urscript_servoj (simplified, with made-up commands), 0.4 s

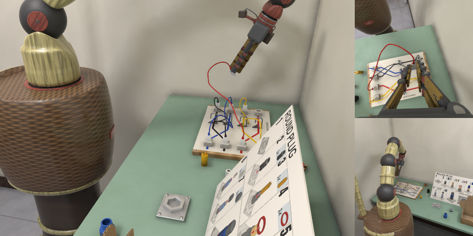R joints -10 40 19 64 14 81 25, 637 169 215, -42 17 -89, 36 93 1, 15. Torso joints 254. Camera 468 -887 531, -4 89 -45, 100 4 0
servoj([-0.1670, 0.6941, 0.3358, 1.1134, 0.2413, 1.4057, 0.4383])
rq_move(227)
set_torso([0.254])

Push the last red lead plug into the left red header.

servoj([-0.0942, 0.8090, 0.3009, 1.0189, 0.3927, 1.4511, 0.6235])
rq_move(255)
